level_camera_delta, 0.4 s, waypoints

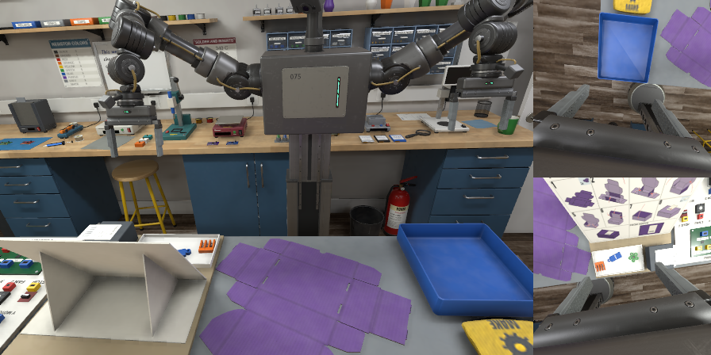R -361 302 742, -3 97 -22, -100 -3 -1, 110. L 539 277 761, 0 99 -16, -98 3 18, 110. Base. Camera 673, -2 47 88, 100 5 0

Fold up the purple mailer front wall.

R429647513457481508500 L580599463470519497500 B500500500
